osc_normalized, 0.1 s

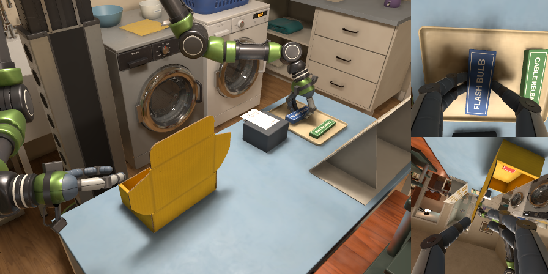R 584 -189 255, -3 93 -36, -89 -19 -41, 30, tips 0 -24 146, 12 23 147, -12 23 147. L 495 619 32, 1 11 -99, 100 -5 0, 37, tips 0 27 145, 12 -27 146, -12 -27 147. Base. Camera 1108 -375 737, -62 52 -59, 65 76 -1

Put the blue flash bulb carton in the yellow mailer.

[0.000, 0.000, 0.000, 0.000, 0.000, 0.000, 0.53, 0.000, 0.000, 0.000, 0.000, 0.000, 0.000, 0.000, 0.000, 0.000, -0.008, -0.046, 0.159, 0.000, 0.004, -0.029, 0.65, 0.000, 0.000, 0.000, 0.000, 0.000, 0.000, 0.000, 0.000, 0.000, 0.000, 0.000, 0.000]
